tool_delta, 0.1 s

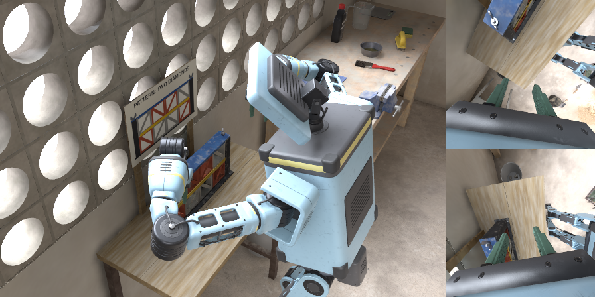R 158 1139 1653, 0 100 0, 88 0 -48, 51. L -145 1140 1173, 0 100 0, 99 0 -17, 50. Base. Camera 1453, 1 62 78, 100 -1 0

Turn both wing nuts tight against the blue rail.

R501502500499500500500 L499501500500500500500 B500500500
